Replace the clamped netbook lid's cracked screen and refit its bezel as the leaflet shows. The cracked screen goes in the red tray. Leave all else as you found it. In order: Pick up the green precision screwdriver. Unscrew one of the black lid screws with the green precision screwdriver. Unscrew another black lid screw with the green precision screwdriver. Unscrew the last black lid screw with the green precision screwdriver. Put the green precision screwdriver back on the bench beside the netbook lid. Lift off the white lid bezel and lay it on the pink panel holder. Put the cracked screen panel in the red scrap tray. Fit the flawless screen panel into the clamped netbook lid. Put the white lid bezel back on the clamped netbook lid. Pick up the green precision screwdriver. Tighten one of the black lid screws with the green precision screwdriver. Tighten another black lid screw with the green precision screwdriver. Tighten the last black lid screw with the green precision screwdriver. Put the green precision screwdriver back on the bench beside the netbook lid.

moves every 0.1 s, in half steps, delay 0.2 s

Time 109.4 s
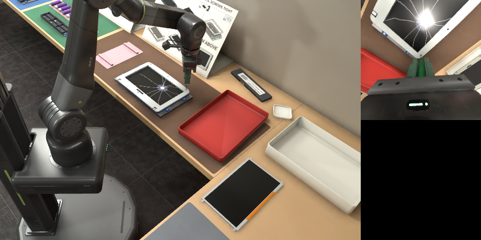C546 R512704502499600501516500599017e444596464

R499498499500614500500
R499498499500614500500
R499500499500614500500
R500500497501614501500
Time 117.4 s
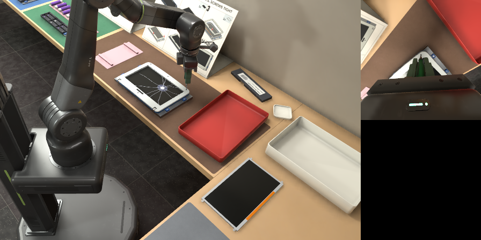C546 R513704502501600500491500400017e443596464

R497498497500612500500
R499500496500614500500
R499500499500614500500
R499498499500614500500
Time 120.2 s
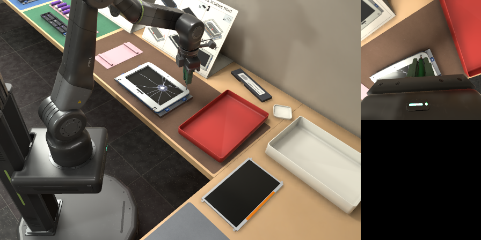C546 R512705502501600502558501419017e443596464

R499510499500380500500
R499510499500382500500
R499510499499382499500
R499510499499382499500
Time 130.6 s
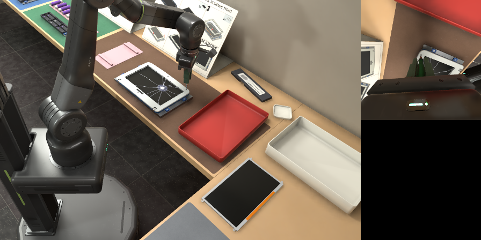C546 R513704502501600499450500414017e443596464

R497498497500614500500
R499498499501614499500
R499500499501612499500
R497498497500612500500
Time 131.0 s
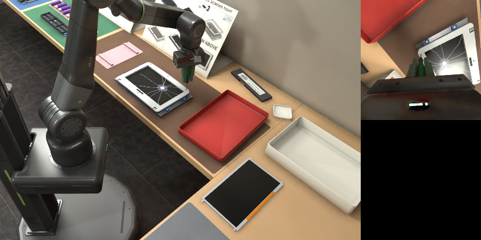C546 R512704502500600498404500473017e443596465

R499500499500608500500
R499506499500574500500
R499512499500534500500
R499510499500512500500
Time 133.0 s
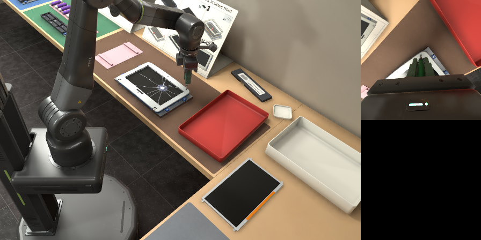C546 R512704502501600502539501408017e443596464

R500510500499382499500
R499510499500380500500
R499510499500380500500
R499510499500382500500
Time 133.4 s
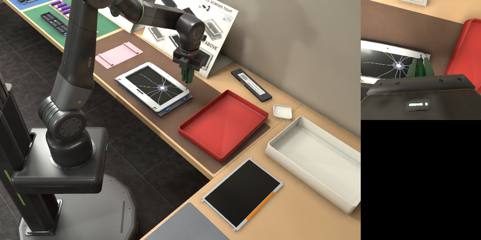C546 R512704502500600502596500473017e443596464

R499510499499382499500
R499510499500382500500
R499510499500382500500
R500510497500382500500
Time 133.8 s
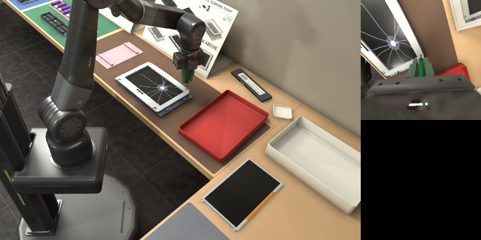C546 R512704502499600501581500558017e444596464

R500510497500380500500
R499510499500380500500
R499510499501382499500
R499510499500390500500
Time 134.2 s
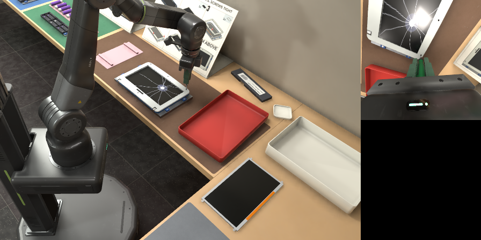C546 R512704502499600500505500600017e444596465

R499510499500432500500
R499510499501476501500
R499510499501494501500
hold
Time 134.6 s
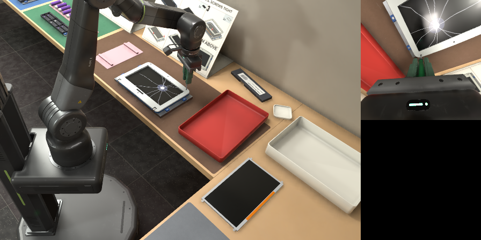C546 R512704502499600499455500589017e444596465

R499508499
R499502499500504500500
R499494499500518500500
R499494499500556500500
R499496499500592500500
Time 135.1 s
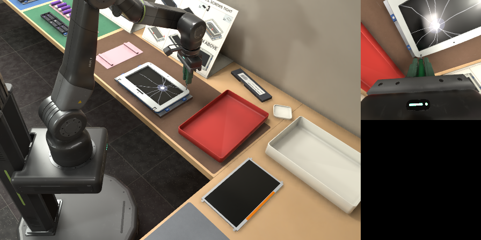C546 R512704502499600500458500591017e444596465

R499498499500608500500
R499498499500614500500
R499498499500614500500
R500498500500614500500
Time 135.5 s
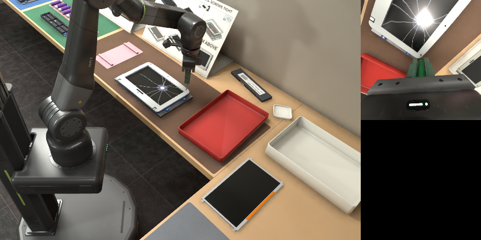C546 R512704502499600500526500596017e444596464

R500498500500614500500
R499500499500612500500
R499500499500612500500
R499498499500614500500
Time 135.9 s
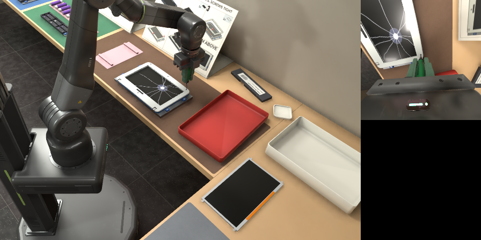C546 R512704502500600501591500541017e443596464

R499498499501614501500
R499498499501614501500
R499500499500614500500
R499500499500614500500
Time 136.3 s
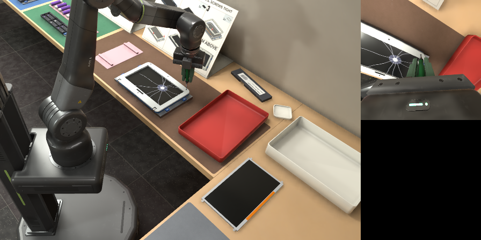C546 R512704502500600501594500466017e443596464

R499498499500614500500
R500498497500612500500
R500500497500612500500
R499500499500614500500
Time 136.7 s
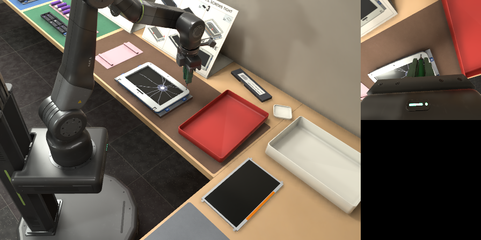C546 R512704502501600500524500403017e443596464

R497498497500614500500
R497498497500614500500
R499498499501614499500
R499498499501614499500
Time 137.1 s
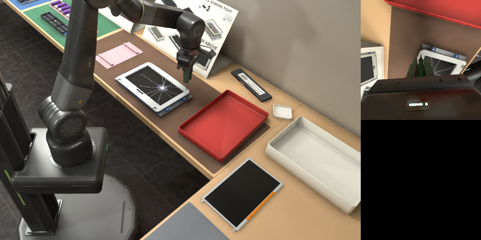C546 R512704502501600499440500420017e443596465

R497498497500614500500
R499498499500612500500
R499498499500612500500
R499500499500608500500
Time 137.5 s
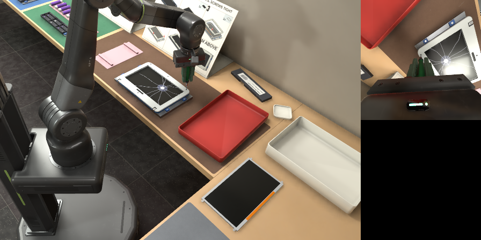C546 R512704502500600499400500495017e443596465

R499508499500574500500
R499512499501534499500
R499510499501512499500
hold
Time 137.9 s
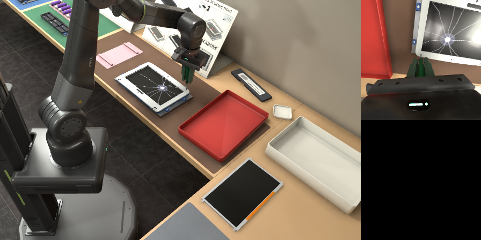C546 R512704502499600499418500557017e444596465

R499510499
hold
R499510499500492500500
R499510499499450501500
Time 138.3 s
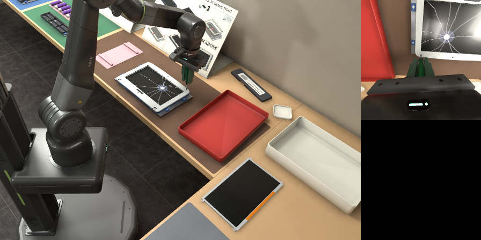C546 R512704502500600499420500560017e444596465

R499510499499404501500
R499510499500386500500
R499510499500382500500
R499510499500382500500
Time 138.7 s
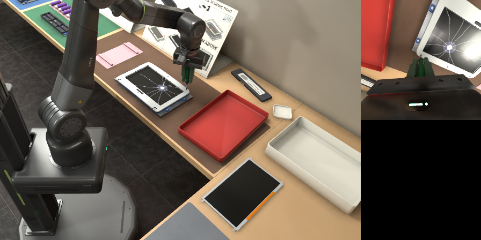C546 R512704502501600499400501505017e444596465

R499510499499382501500
R499510499499380501500
R499510499500380500500
R499510499500382500500
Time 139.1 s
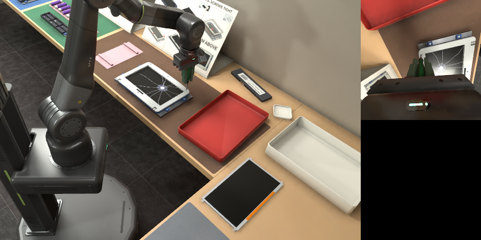C546 R512704502501600499434500425017e443596465

R499510499500382500500
R499510499499382501500
R499510499499382499500
R499510499499382499500
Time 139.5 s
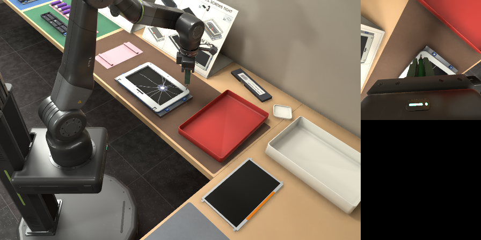C546 R512704502501600501517501402017e443596464

R499510499500382500500
R499510499499380501500
R499510499499380499500
R499510499499382499500
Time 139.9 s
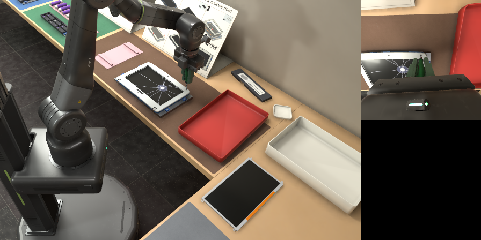C546 R512704502501600502588500452017e443596464

R499510499500382500500
R499510499500382500500
R499510499500382500500
R499510499500380500500
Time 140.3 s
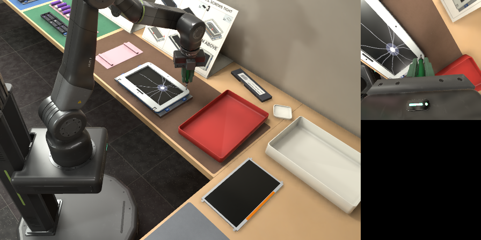C546 R512704502499600502592500539017e444596464

R499510499500380500500
R499510499501382499500
R500510497501382499500
R500510497500382500500
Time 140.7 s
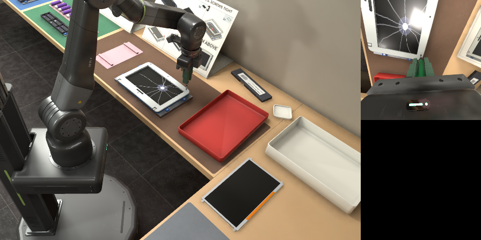C546 R512704502499600500527500596017e444596465

R500510497500390500500
R499510499500430500500
hold
hold
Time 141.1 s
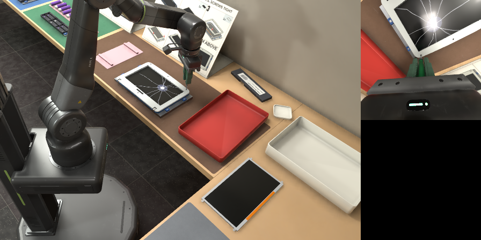C546 R512704502499600500458500591017e444596465

hold
R499502499
R497492500500504500500
R491482505500524500500
R487476512500546500500
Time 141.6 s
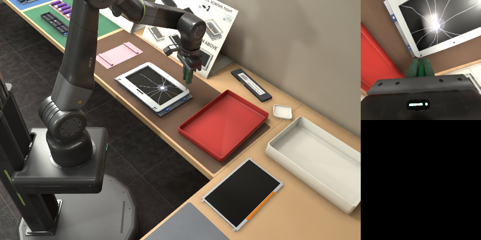C546 R512704502499600499456500590017e444596465

R480484519500574500500
R474492525500596500500
R472496526501606501500
R472496526501608501500
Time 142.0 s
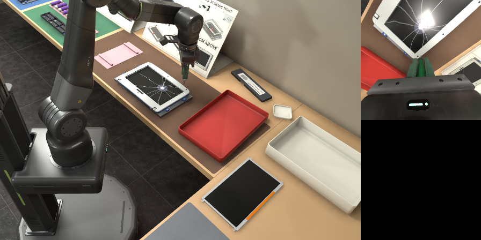C546 R508701506499600500509500600017e441595464

R472498526500608500500
R472498529500610500500
R474498528500610500500
R472498526500610500500
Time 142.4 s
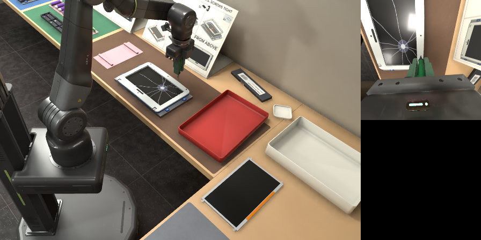C546 R502700513499600501580500560017e438595466

R472498526501610501500
R474498525501610501500
R474498525501610501500
R472498526500610500500
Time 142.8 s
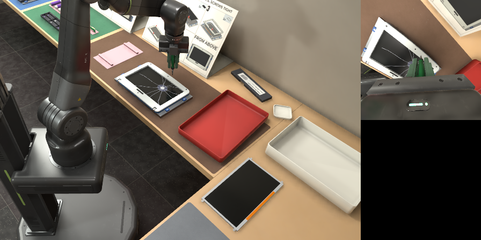C546 R497700518500600502600500490017e435594467

R472498526500610500500
R472498523501610501500
R472496523501610501500
R472496523500608500500
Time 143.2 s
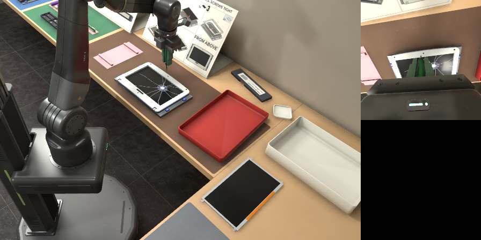C546 R490700525501600501549500413017e432594469

R472498523500608500500
R472498523501610501500
R471498525501610501500
R471498525500610500500
